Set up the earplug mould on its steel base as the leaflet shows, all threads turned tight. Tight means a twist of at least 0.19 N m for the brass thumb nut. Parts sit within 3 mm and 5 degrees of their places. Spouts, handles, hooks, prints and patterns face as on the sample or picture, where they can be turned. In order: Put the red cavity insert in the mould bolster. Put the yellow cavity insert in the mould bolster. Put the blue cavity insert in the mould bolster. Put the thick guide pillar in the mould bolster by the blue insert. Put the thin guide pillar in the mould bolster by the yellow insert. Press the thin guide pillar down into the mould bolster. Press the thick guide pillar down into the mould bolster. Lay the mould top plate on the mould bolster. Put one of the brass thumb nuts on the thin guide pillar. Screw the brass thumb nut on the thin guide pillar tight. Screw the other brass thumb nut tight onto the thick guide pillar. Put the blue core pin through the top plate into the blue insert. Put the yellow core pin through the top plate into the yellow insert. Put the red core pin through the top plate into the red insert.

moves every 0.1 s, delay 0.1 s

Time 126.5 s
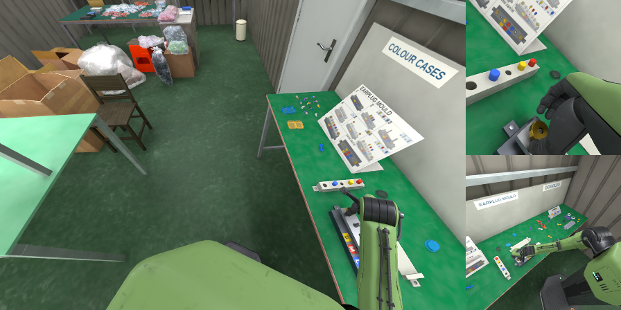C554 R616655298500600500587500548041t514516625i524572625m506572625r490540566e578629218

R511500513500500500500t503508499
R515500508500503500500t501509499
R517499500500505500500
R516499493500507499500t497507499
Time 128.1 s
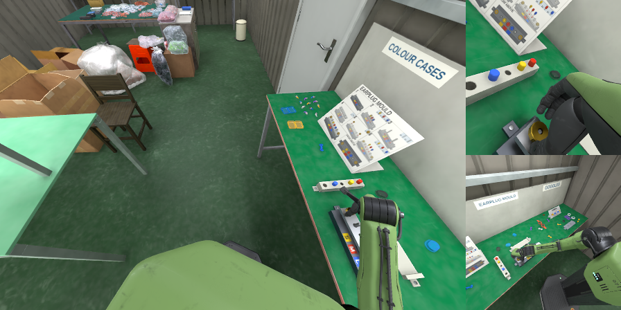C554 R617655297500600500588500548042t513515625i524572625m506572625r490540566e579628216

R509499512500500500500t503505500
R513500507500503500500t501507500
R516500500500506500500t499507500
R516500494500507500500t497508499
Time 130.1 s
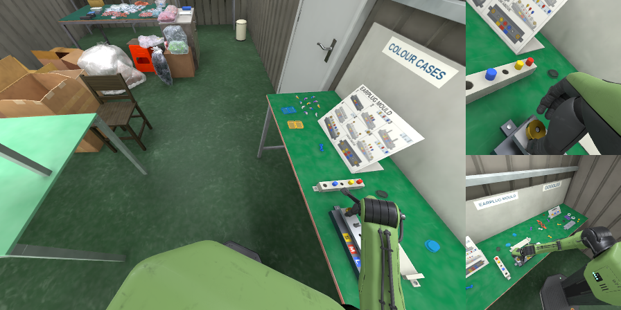C554 R617654295501600500589499546040t517517625i524572625m506572625r490540566e579628214

R494500500494483493500t499503500i500497500m500497500
R496501501492480492500t498504500i500495500m500495500
R496502501491479491500t498504500i500495500m500495500
R497502501493483493500t498504500i500495500m500495500
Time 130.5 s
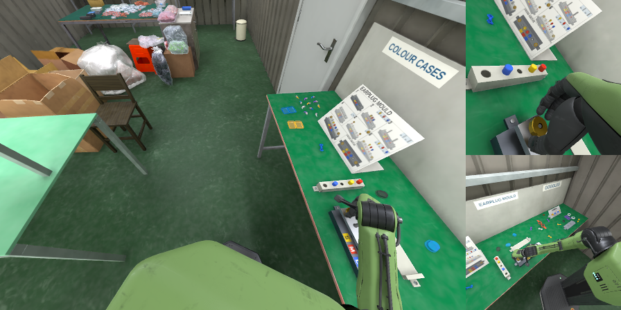C554 R615654295511599494574496567033t517522624i524569625m506569625r490540566e578628211

R498502501496489495500t499504500i500495500m500495500
R499502501498495498500t500504500i500499500m500495500
R500501500i500498499m500498499
Rt501514496i499492497m500493496r500500498
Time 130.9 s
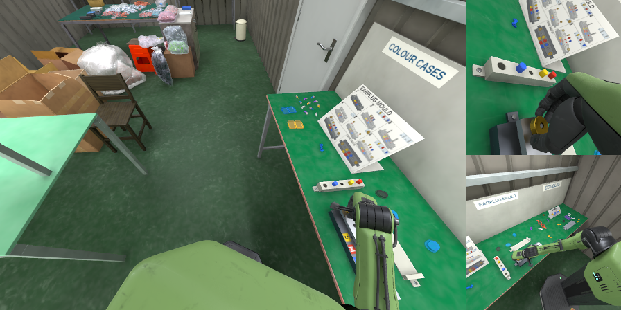C554 R615655295521597489561496579025t515525624i524565626m506565626r490540566e577629211

R500501500500500500500t502525491i498486496m499488494r500500497
Rt503530489i498485495m499486494r500500497
Ri497485495m499486494r500500497
R500500500r500500497
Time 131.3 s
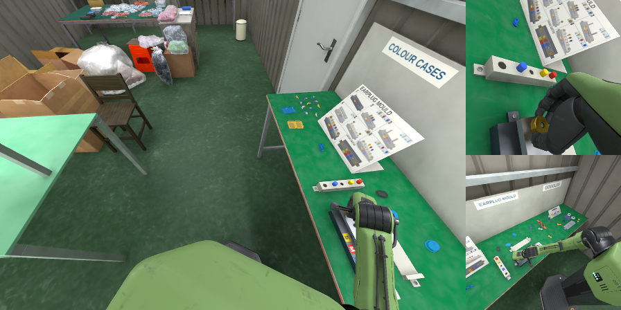C554 R615655295521597489560496580021t515528624i524564625m505564625r490540562e577629211

R500500500501502501500m500486494
R501500500502505502500r500501497
R502500499504510505500
R502500499507516507500
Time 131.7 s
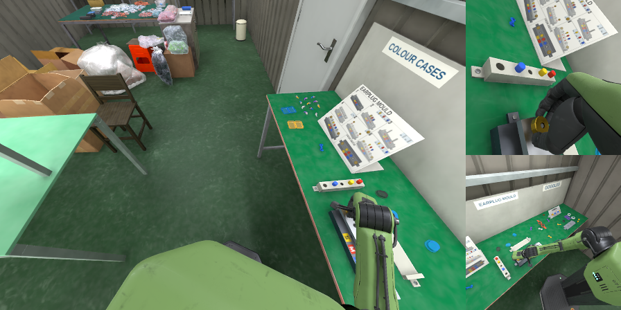C554 R614655295518598490564496576021t514528624i523564625m505564625r490541559e577629211

R502500498509519508500r500501498
R502500498511521509500
R502500497512521508500
R502500496513521508500t508529489m500485494r500501499
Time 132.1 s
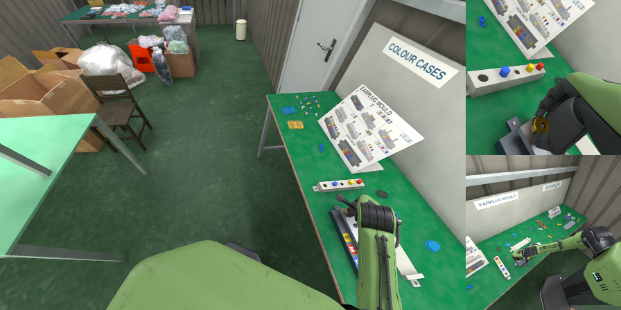C554 R615655295504600502584496554021t511528624i523563625m506564625r490542557e578628210

R501501496514519507500
R501501496515516506500
R500501497512512505500
R500501497508508503500t511529489i498485495
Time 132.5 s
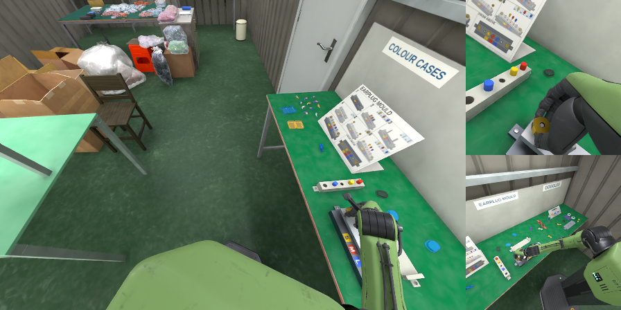C554 R615655295497597523596496529021t510528623i524564625m507565625r490543556e579627204

R500501498505504502500
hold
Rt513528489i497484494
hold
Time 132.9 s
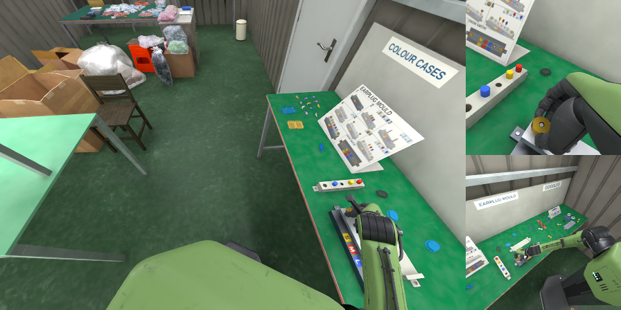C554 R615655294497596528597496526021t510529623i524564626m507565625r490543556e579626202

Rt511525492i497486495m499486495
Rt504511497i499494498m499494498
Rt499500500i500501500m500501500
Rt500498500i500502500m500502500
Rt500497500i500503500m500503500
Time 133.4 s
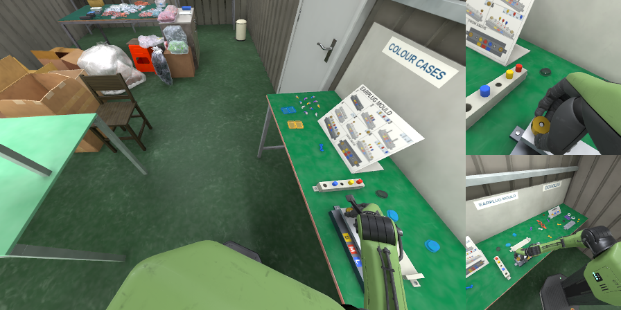C554 R615655294497596528597496526024t510527623i525566626m506567625r490543556e579626202

R500500500500500500500t500496500i500503500m500503500
Rt502494500i499507499m500506500r500499504
Rt503496501i499505500m500504501r500499505
Rt504498501m500502500r500499505
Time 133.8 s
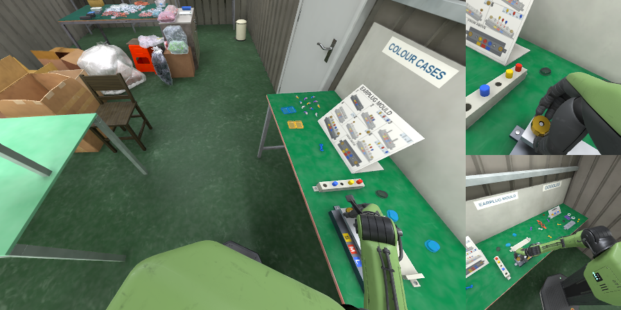C554 R615655294497596528597496526035t511522624i524571625m506572625r490542558e579626202

Rr500499505
Rt502500500r500499504
Rr500499504
Rr500499502
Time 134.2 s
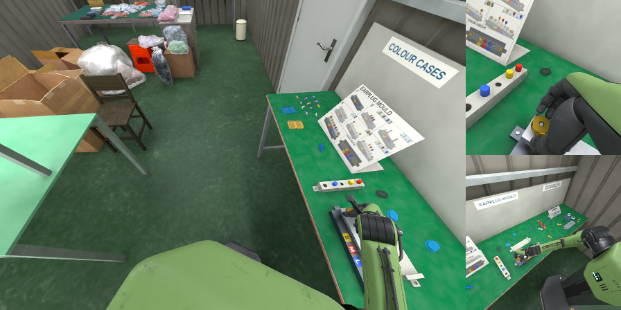C554 R615655294497596528597496526037t515521624i524573626m506573625r490541565e579626202

hold
hold
R500499501497498499500
R500498501493495498500
R500498502488489496500
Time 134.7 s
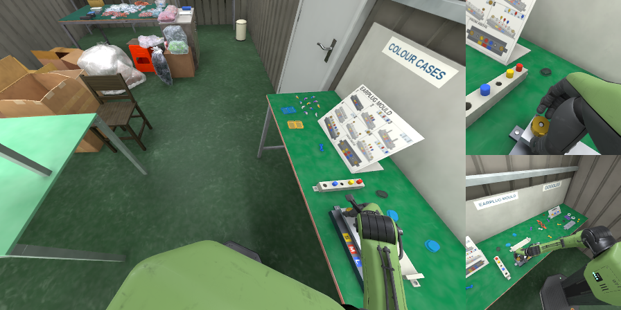C554 R615654294497597523596496529037t515521624i524573626m506573625r490540566e579627204

R499498503483483493500
R499498504482477491500
R498499504483474490500t500504500i500495499m500496500
R498501502485474490500i500494499
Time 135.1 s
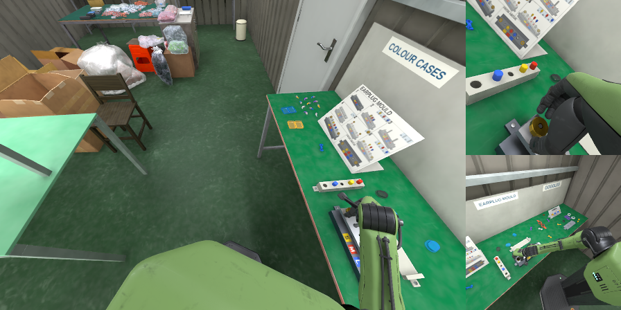C554 R615654294505600501584495554037t515521624i524573626m506573625r490540566e579628209

R498502501488476490500t500504500i500495500m500496500
R498502501492482492500t500504500i500496500m500496500
R498502500496489495500t500499500i500496500m500496500
R499502500498495498500i500495500m500496500
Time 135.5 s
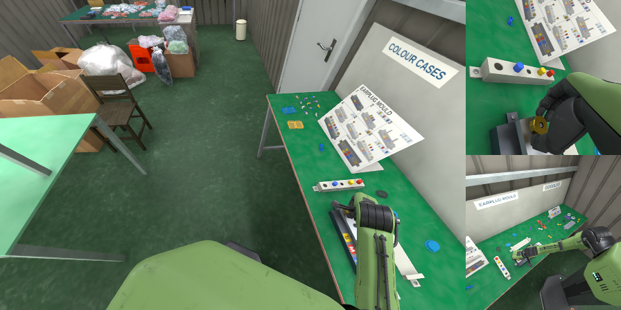C554 R615654295519598490563496578027t515525624i524566625m506567625r490540566e577629211

Rt500501500i499500500m500501500
Rt501513497i499495498m500495498r500500499
Rt502526492i498489496m499490495r500500497
Rt504533487i498483494m499485493
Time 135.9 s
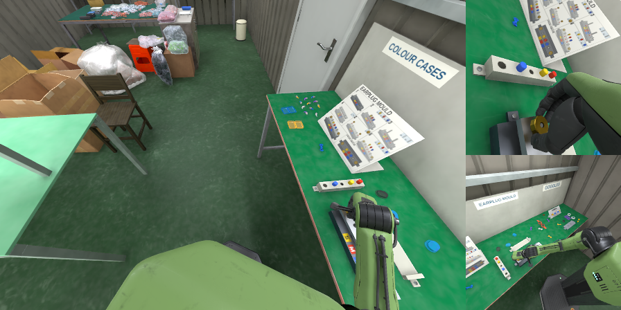C554 R615655294521597489561496579024t515527624i524566625m506565625r490540565e577629211

Rt504531488m499485494r500500497
Rt504526490i498485495m500487495r500500497
R500499501501502501500t503521494i498488497m500490497
R500499501503506503500t503522493i498487496m500489496r500500497
R501499500505511505500t504526491i498486496m499487495
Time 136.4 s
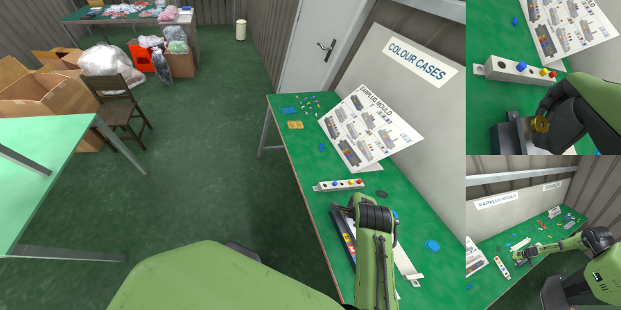C554 R614655295520597489562496579022t514528624i524565625m506565625r490540561e577629211

R502500499507516507500t506530489i498485495m499486494r500501497
R502500499509520508500t507531488i498484495m499485494
R502499498511521509500m500486494r500501498
R502500497513521508500t510531488r500501499
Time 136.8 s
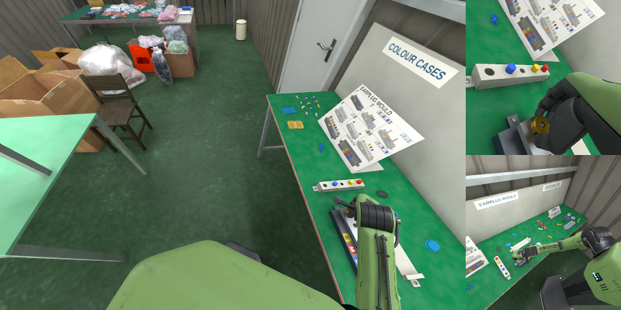C554 R615655295509600496578496563021t511528624i524563625m505564624r490541558e578628211

R502500497514520508500
R501500496514519507500t512531488r500501499
R501501496514516506500
R501501497511511504500t515530488i496486494m499484493r500501499
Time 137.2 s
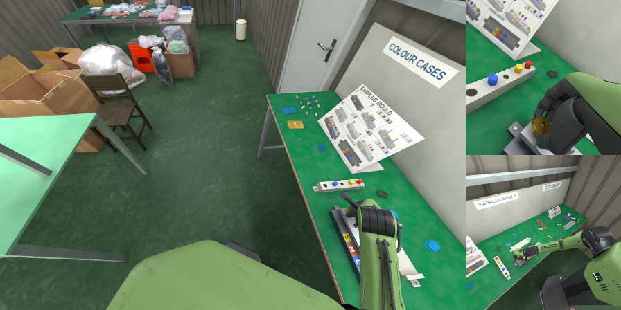C554 R615655294499599515593496537020t508529623i525562625m507565625r490542556e579627207

R501500497508507502500
Rt517529488i496485494m499483493
hold
Rt518530488
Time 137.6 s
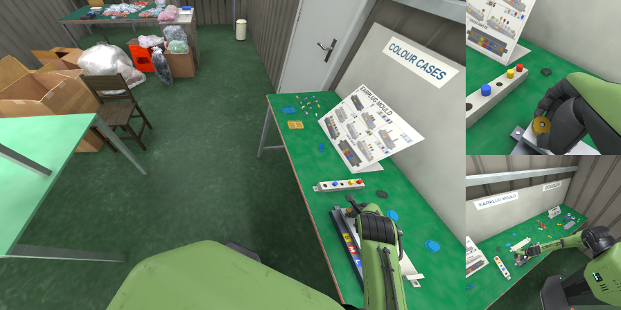C554 R615655294497596527596496526020t508530623i525563625m507566624r490543555e579626202

hold
Rt514523492i496487495m499487495
Rt504508499i498496499m499496499
Rt499499500i500501500m500501500
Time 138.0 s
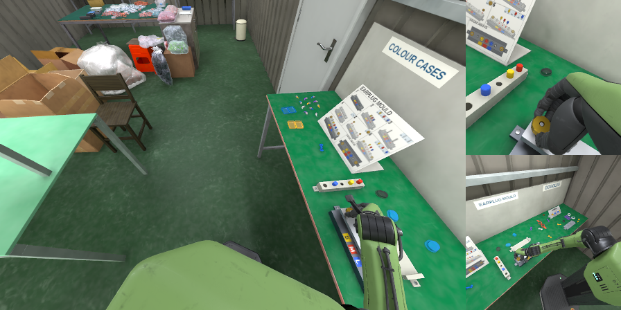C554 R615655294497596527596496527020t510529623i525564625m507566624r490543555e579626202

Rt499498500i500502500m500502500
Rt500497500i500503500m500503500
R501500500501501500500t501496500i500503500m500504500
R500500500t504494500i499508499m500505500r500498504
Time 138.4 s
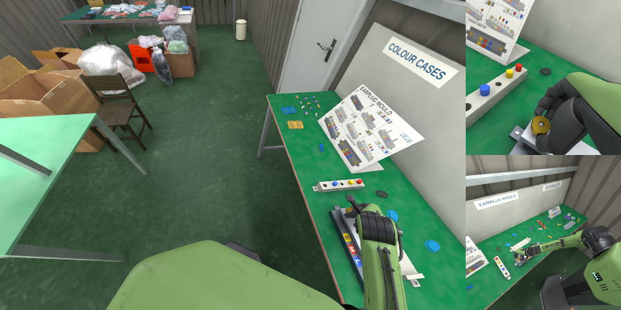C554 R615655294497596527596496526027t508526623i526567626m507569625r490543555e579626202

R500500500500500500500t505495501i499506500m500503501r500499505
Rt505497501i499503500r500500506
Ri499500500r500499506
hold
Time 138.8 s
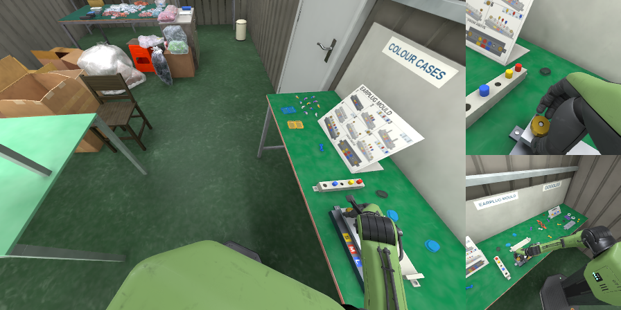C554 R615655294497596528597496526037t514521624i524573625m507573625r490542561e579626202

Rr500498503
Rr500499502
Rt501500500
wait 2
R500498500497498499500
R500497501493495498500
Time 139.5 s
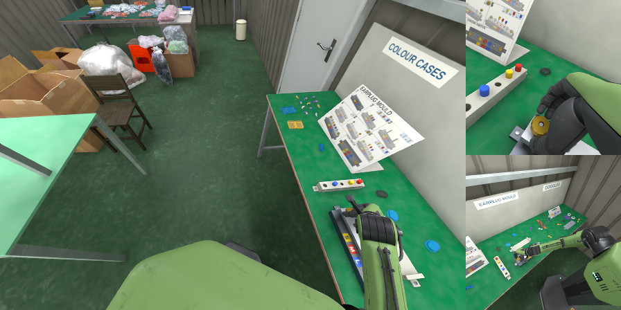C554 R615655294497596528597496526037t515521624i524572625m507572626r490540566e579626202

R499497503488489496500
R499498503483483494500
R499499503482477492500
R498500503483474490500t500504500i500496500m500495500
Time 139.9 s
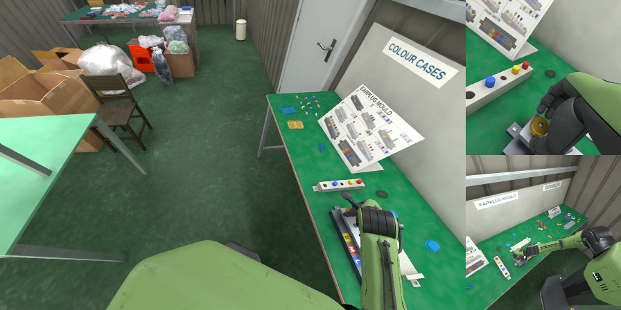C554 R615654294500599511591496541037t515521624i524572625m507572626r490540566e579627208

R498501502486474490500t500505500
R498501502488476490500i500495500m500494500
R498502501492482492500t500504500i500495500m500494500
R498502501495489495500t500504500i500495500m500494500
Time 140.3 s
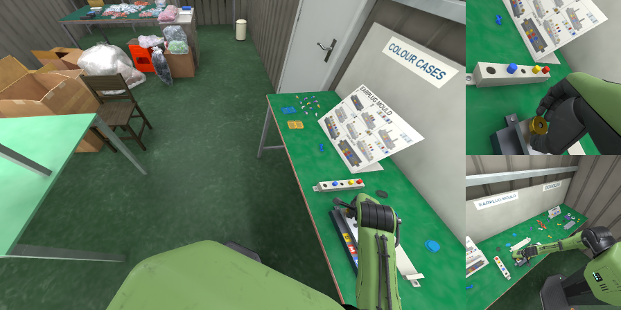C554 R615654295517598490566496575027t515525624i524568625m507567626r490540566e577629211

R499502500498495498500t500499500i499500500m500499500
Rt501512497i499494498m499494497r500501499
Rt502526491i498488496m499488494r500500497
R499501500500500500500t503535486i498483494m499483492
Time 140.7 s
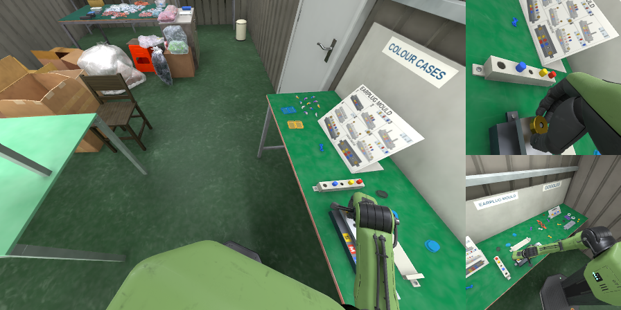C554 R615655295520597489561496579023t515527624i523566625m506564625r490540565e577629211

Ri498483494r500500497
Rt504533486i498482494m499482492r500500497
Rr500500497
R500500500501503501500r500500497
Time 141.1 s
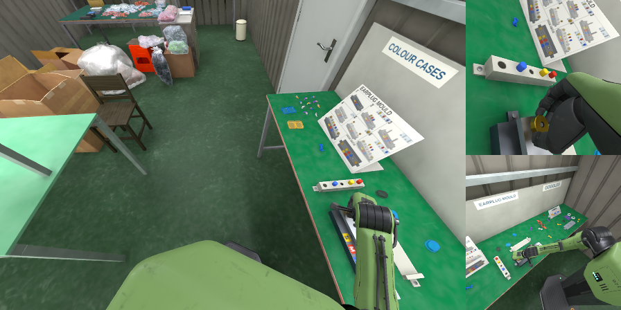C554 R614655295520597489561496579021t515529624i524565625m505564625r490540562e577629211

R501500500502506503500
R502500500505511505500r500501497
R502500499507516507500
R502500498509520508500
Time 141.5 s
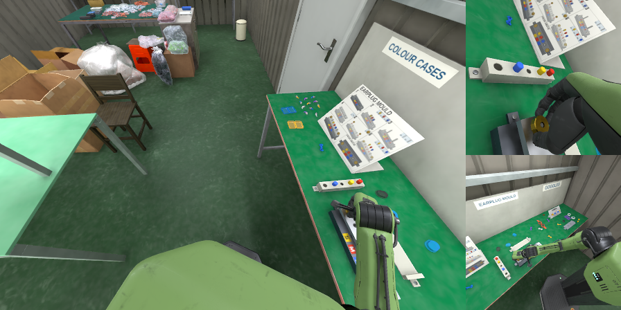C554 R615655295515598491568496573021t513528624i525564625m504564625r490541558e577629211

R502500498511521509500t508533486r500501499
R502500497513521508500
R502500497514520507500t512533486m501483492r500501499
R501500497514518507500
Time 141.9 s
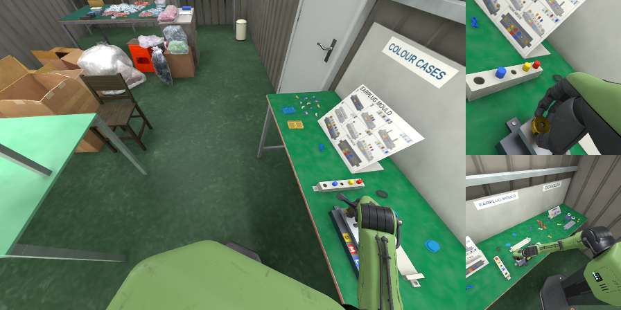C554 R615655294502600505587496550019t508530623i525563625m504563625r490542557e578628209

R501500497514516506500t516532486r500501499
R501501497512511504500
R500501498508507503500t519532487i495483494m499481492
hold
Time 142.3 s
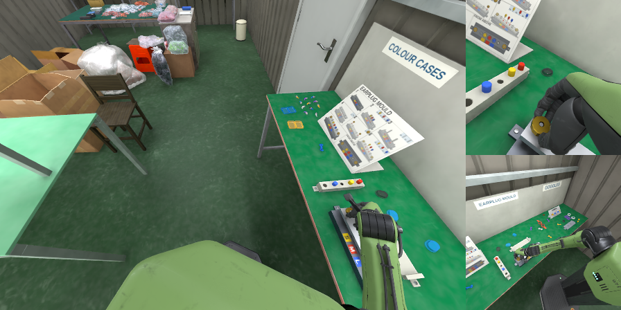C554 R615655294497597524596496529018t506531622i526563625m506564625r490543555e579626204

Rt520531487i495481492m499480491
hold
Rt521531486
R500500500500500500500
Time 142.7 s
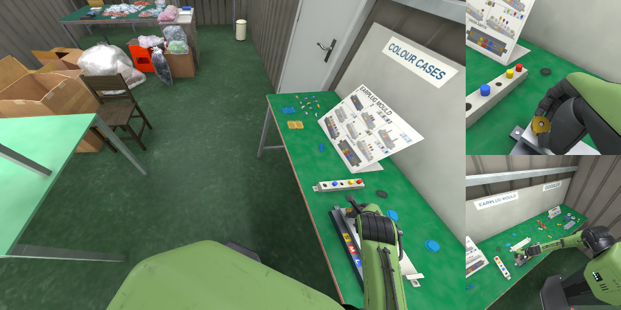C554 R614655294497596527596496526019t507531622i525564625m507565625r490543555e579626203

Rt522532486
hold
hold
Rt518528489i496482493m498483493
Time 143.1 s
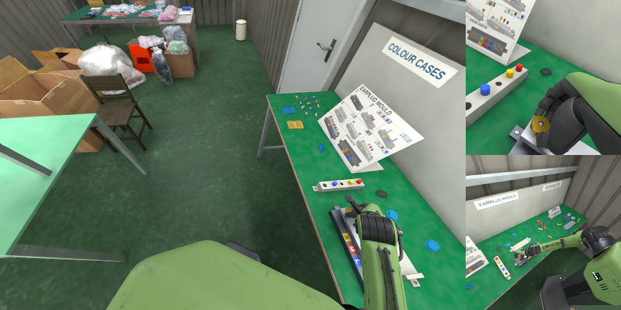C554 R614655294497596527596496527020t509530623i525565625m507565625r490543555e579626202

R500500501t505513497i498493498m499493498
Rt495500499i500501500m501500500
Rt496499499i500502500m501502500
R500500500t497498499i500503500m501502500
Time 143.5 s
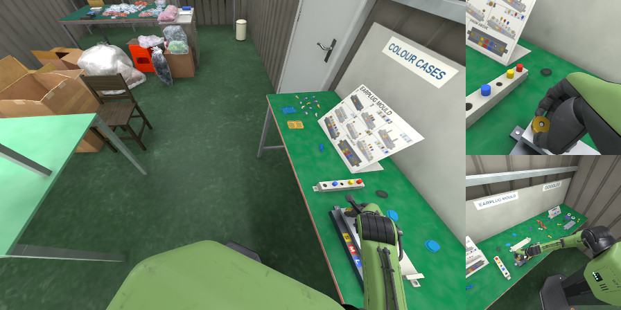C554 R614655294497596527596496527022t511528624i525565626m506566625r490543555e579626202

Rt499497500i500504500m500503500
Rt502493501i500507500m500507500r500498504
Rt504494501i499505500r500499505
Rt504497501i499502500m499503500r500499505
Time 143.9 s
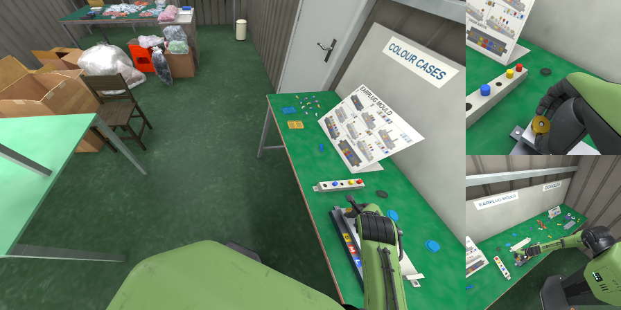C554 R615655294497596527596496526031t510524623i525571626m507570625r490542556e579626202

Rt503499501r500499506
Rm500499500r500499505
Rm500499500r500499504
Rt501500500
